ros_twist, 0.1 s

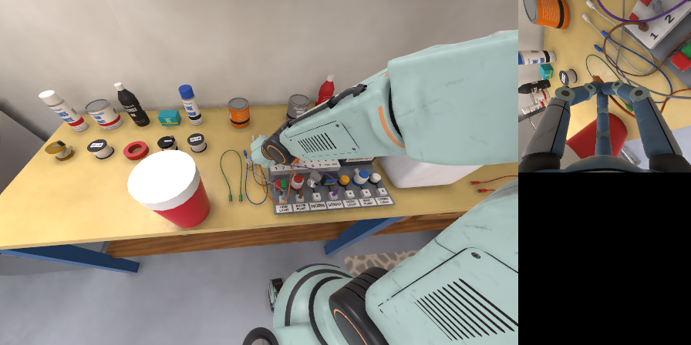R 439 179 176, 57 24 -79, -81 -1 -58, 3, tips 0 -14 147, 8 -1 143, -7 0 143. Base. Head -5 55. Camera 40 204 639, 57 -5 -82, -9 -100 0

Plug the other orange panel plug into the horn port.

twist: {linear: {x: -0.099, y: -0.204, z: 0.061}, angular: {x: 0.14, y: 0.47, z: -0.94}}
gripper: {position: 0.002}
thumb: {thumb_x: 0.000, thumb_y: 0.000, thumb_z: 0.000}
index: {index_x: 0.000, index_y: 0.000, index_z: 0.000}
middle: {middle_x: 0.000, middle_y: 0.000, middle_z: 0.000}
cmd_vel: {linear: {x: 0.000, y: 0.000}, angular: {z: 0.00}}
head: {pan: 0.00, tilt: 0.00}
